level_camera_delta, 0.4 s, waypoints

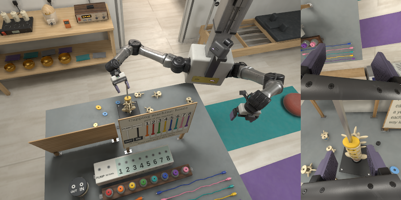R -127 1023 745, 45 51 -73, -85 0 -52, 61. L 540 868 467, 0 100 0, 100 0 -7, 94. Base. Camera 1258, 5 84 54, 100 -5 0

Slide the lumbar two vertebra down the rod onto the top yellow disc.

R498499504500500500500 L503497498500500500500 B500500500
